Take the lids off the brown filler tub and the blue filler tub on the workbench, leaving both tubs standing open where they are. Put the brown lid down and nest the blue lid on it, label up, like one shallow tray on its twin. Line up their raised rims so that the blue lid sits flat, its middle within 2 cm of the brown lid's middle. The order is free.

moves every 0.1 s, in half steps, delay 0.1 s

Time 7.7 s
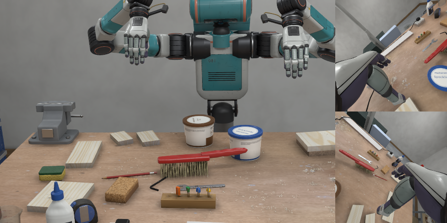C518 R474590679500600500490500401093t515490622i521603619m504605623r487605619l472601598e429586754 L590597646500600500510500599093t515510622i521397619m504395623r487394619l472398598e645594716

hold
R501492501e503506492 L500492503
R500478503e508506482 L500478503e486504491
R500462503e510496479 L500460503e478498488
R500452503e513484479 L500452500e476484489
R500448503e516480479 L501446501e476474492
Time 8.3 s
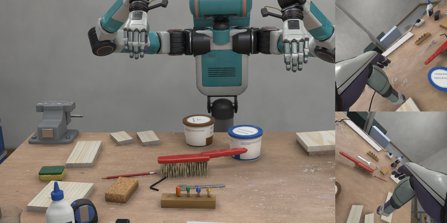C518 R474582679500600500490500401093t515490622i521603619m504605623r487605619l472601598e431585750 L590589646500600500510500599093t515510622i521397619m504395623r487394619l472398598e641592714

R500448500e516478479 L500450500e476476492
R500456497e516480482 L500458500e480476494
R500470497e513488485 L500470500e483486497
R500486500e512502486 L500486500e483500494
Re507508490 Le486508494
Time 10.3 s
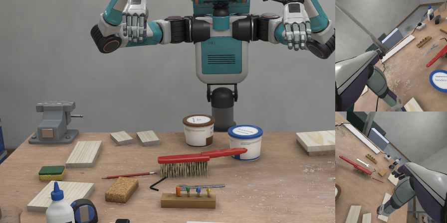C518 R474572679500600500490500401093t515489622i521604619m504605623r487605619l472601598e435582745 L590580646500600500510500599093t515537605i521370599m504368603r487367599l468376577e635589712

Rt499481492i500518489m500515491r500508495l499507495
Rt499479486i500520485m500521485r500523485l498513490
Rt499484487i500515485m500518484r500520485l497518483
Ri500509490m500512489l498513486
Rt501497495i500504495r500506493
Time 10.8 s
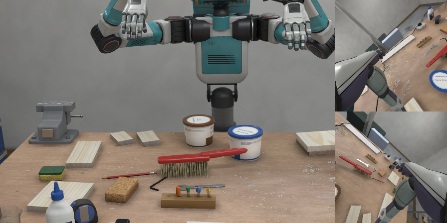C518 R474572679500600500490500401093t514464607i521630600m504630605r487628604l469620583e435582745 L590580646500600500510500599093t515537605i521370599m504368603r487367599l468376577e635589712

Rr500504496l499504494
R501500501t501500499i500497502m500499501r500498501l501499502 L499500501
R508508503500496500500t500504503i500494506m500495505r500495504e494500506 L491508511498498507500e515504507
R515520505500492500500t500505503i500494505m500495505e487498515 L480522522497496514500e528516515
R524530508500488500500t500502501i500498501m500499500e484500521 L469536535497492523500e528540518
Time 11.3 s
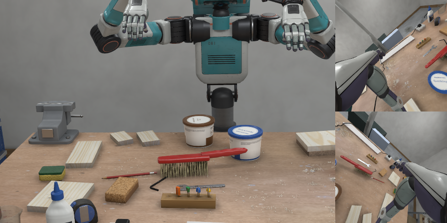C518 R476575679500600500493500400093t515466607i521626604m504628607r487627604l469620582e434582746 L588582648495600499509501600093t515537605i521370599m504368603r487367599l468376577e638590713

R528538509500484500500t500511507i500493504m500496502e482504522 L458546543495490530500e525560520
R534548509500482500500t500501501i500499500m500498501e487518515 L454552544495490532500
R539554512499478499500e490526512 L454554547495490532500
R542558512499476499500t500497498i500503499 L455554548495490532500
R542558512500478500500 L455552548493488534500
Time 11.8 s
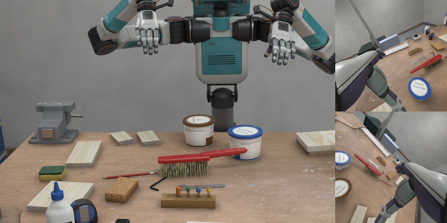C518 R486588682500600500512500401093t515469609i521624604m504626608r487626604l470620582e431587750 L574596660467594492497507600093t515537605i521370599m504368603r487367599l468376577e644609720

R542560512500478500500 L452554548495488535500
R544560511500476500500 L454554547496490534500
R542560512501476499500 L454554547495490532500
R542560512501478499500e506540500 L452556548495490532500e486586546
R542558512499478499500 L451556550495490532500
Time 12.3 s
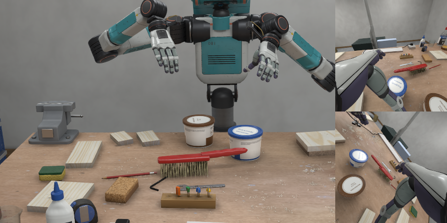C518 R498605685500600500533500406093t515469609i521625605m504626608r487626604l470620582e431596751 L561611674440578483484509598093t515537605i521370599m504368603r487367599l468376577e644630731

R544558511499476499500 L451556547493490534500
R544560511500476500500 L451556547493490534500
R542560512500478500500 L452558548495488532500
R542560512500478500500 L451558547495488532500
R542560512500478500500 L451560547493490534500
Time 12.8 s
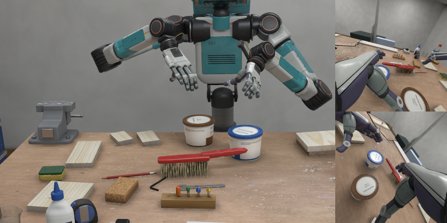C518 R510622687500600500553500415093t515469609i521625605m504626608r487626604l470620582e433606750 L547626686421555472471507595093t515537605i521370599m504368603r487367599l468376577e637653751

R541556511500478500500 L455564543492490532500
R539554512500478500500 L458568537494488531500e457560618
R531546509499482499500 L463572527494488531500e457546615
R524540508499486499500 L470572520495490530500e457534612
R518530505500490500500 L480560514497494520500
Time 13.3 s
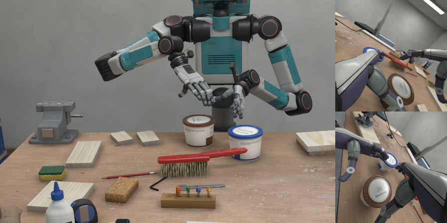C518 R519636690500600500568500426093t515469609i521625605m504626608r487626604l470620582e436613750 L536644695412528461460501592093t515537605i521370599m504368603r487367599l468376577e626668782

R513520505500494500500 L491542505497496511500
R506510500 L497522500
R501504501 L499508499501500501500
L500500500
L500498500500500500500
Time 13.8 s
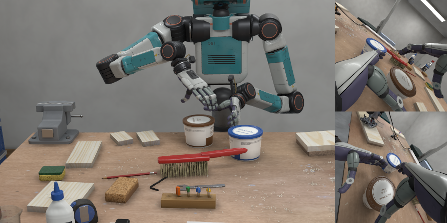C518 R521639690500600500570500428093t515469609i521625605m504626608r487626604l470620582e437615750 L534650696411523460459500591093t515537605i521370599m504368603r487367599l468376577e623669789

R500500500 L500500500
R503512500 L489512494
R507530502t500501500i500498501r500501500l501499501 L475526488t500499500i500501501m500501501r500502502l501501501
R506546503t500501501i500497502r500499502l501499502 L459534481t500496503i500504505m500505505r500506505l502503505
R504552502t500506504i500495503m500499501r500497503l501498503 L453538476t500494504i500506506m500506506r500506505l502504506
R501544501t500502502i500498502m500499502r500498501l500499501 L458532479i500506505r500506505l502506507
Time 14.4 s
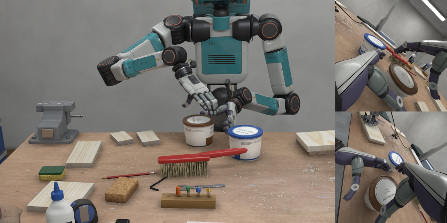C518 R522647691500600500570500428093t515470610i521623606m504626608r487626606l470619584e438619752 L527656692411522460459500591093t515535607i521372602m504371606r487371603l469378580e614671788

R500532500t500503502i500498501m500499500r500498501l500499501 L469522485t500495503i500505505m500505505r500505504l501503504e472504491
R500516500t500499500i500501500m500498502r500499501 L483510494t500496504i500505504m500505504r500505504l501503504
Lt500497504i500502501m500502501
Lt500493504i500503502m500503501
Ri500498502r500499501 L501500501t500500499i500500501m500501500r500499500
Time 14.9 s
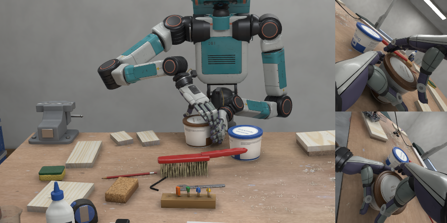C518 R522652690500600500570500428093t515471611i521621608m504623611r488623608l470617585e438621752 L522660690411522460459500591093t515528613i521379607m504377611r488378609l471384586e610672787

R500500500i500494504m500496503r500496503l501498503 Lt500499502i500503503m500504504r500503502l501504503
R500500500i500493505m500495504r500495504l501495505 Lt500495504i500506505m500507506r500507505l501507506
Ri500493505m500495504r500495504 Lt500490505i500510506m500510507r500510507l501509507
Ri500496503m500495504r500495504l501496504 Lt500490504i500511507m500511507r500510507l500508507
R499500501t500503502i500497501m500499500r500496503l501496503 Li500506504m500505503r500506504l500505504
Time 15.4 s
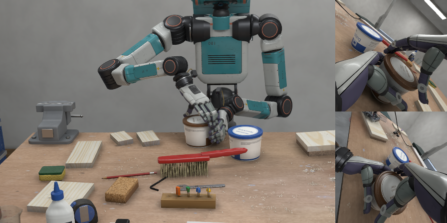C518 R522653690500600500570500428093t515471612i521613614m504618615r488618612l471613590e438621753 L522660690411522460459500591093t515520617i521388614m504387618r488386615l472392593e610672787

Rt501520511i500489504m500494502 Lt500505499i500505503m500505503r500505503l500504503
R501498501t500501503i500499500m500497502 Lt500497501i500508502m500504500r500506502l500504503
Rt500504502i500497501m500499500r500498501l500498502 Lt502471506i500520504m500511501
R500500500t499499497i500496501m500501499r500495503l500496503 Lt505443503i499531504m500516501r500503501
R500500500t500506502i500497501m500499500r500496502l500498502 Lt500513495i500497500m500498501r500498500l500499499
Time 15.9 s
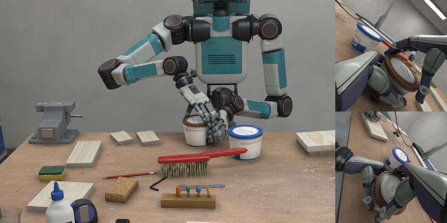C518 R522653691500600500570500428093t515478617i521610615m504614617r488614615l472608593e438621753 L522660690411522460459500591093t516511622i521397618m504398622r488396619l472399598e610672787

Rt500506503i500496502m500498501r500495503l500496503 Lt499502499i500498500m500495501r500498500l500499499
Rt500508504i500495503m500497502r500497501 Lt499496500i500499500m500504502r500502500l500501500
Rt500510503i500494503m500496502r500496501l500496503 Lt500464503i500513503m500515501r500506500l500504502
Rt500513503i499491504m500495503r500496502l500496502 Lt503441495i499527504m500523500r500507500l500505503
Rt500514503i499490504m500495503r500498501l500497502 Lt505429487i499534503m500525499
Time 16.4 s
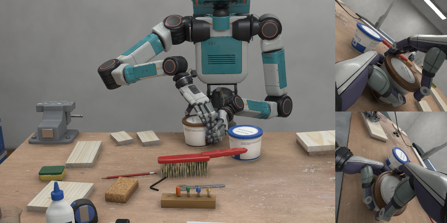C518 R522652690500600499570499428093t515481618i522607617m504610619r488609617l472603598e438621753 L522660690411522460459500591093t515510622i521396618m504398623r488398619l472401599e610672787

Rt501515503i499489504m500495502r500497501l500498501 Lt505430486m500525499
Rt502515503i499487504r501494502 Lt505429485i500535503m501527499r500511502l500502501
Rt502515503i499486504m500494501 L500498500r500512502
Rt502516504i499485505m500493502r501495502 L501498499
Rt501518504
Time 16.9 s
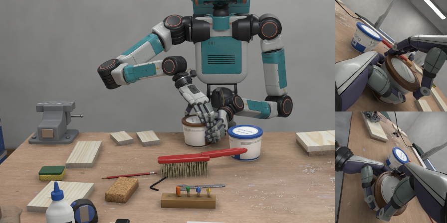C518 R522652691500600499570499429093t515483619i522607617m504609620r488609618l472600599e438621753 L522660690411523460459500591093t515509623i521397619m504399623r487401619l472404601e610672787

R503502500t500520504i499485505r500495502
Rt500522504i499484504
R501502501
Rt500524504i499483505m501493501r501495502
hold
Rt500526504i499482505m501492501r501493503
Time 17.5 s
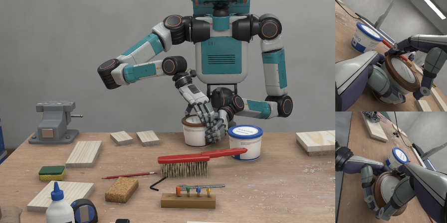C518 R522652691501600499570499429093t515483619i522608617m504608621r487609618l472600599e438621753 L522660690411522460459500591093t515509623i521398619m504399623r487402620l472404602e610672787

L500500500
R503500500t500528504i498480505m501491502r501491503
R503498500t500530504i498480505r501490504 L500502500
R503496500
R503494500t500532504i498479505m501490502r501490503 L500504500
R503492500t500533504
R504490499t500535504i499478505r501489504
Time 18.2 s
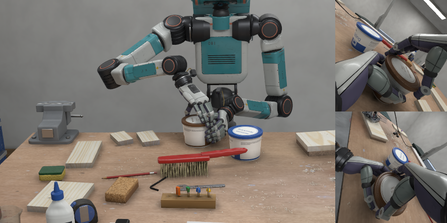C518 R522652691500600499570499429093t515483619i521607618m504608621r487609618l472600599e438620753 L522660690411522460459500591093t516510623i521398619m504399623r488402620l472404602e610672787

R504488499t500536503i499477505m501488501
R504486499
R503482500t500538503i498476505r502488504 Lt502429484i499533502r501509501
R503480500
R504478499t500540502i498475505m501486502r502487504 L500502500
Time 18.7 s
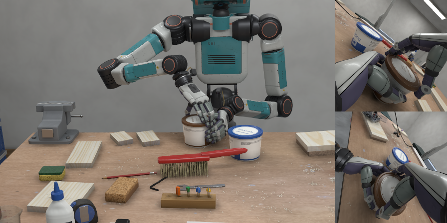C518 R522650691500600500570500429093t516484620i522607618m503609621r487609618l472600599e438620752 L522660690411522460459500591093t516510623i521398619m504400623r488402620l472404602e610672787

R501490499 L501500499
R499494499t496541501i498472505m501484502
Rt495542501r502487504
Rt495543501i498471505m502483502r502486504
Rt495544500i498470505
